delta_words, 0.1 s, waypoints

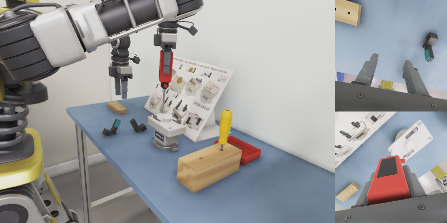R 1 143 814, -1 100 0, 11 0 -99, 42. L -176 275 918, 0 100 0, 60 0 -80, 46. Base. Camera 1256, 2 35 94, 100 -6 0

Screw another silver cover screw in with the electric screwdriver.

R down 14 away 1 tipaway 0 close 10 L left 1 down 1 tipaway 0 B500500500
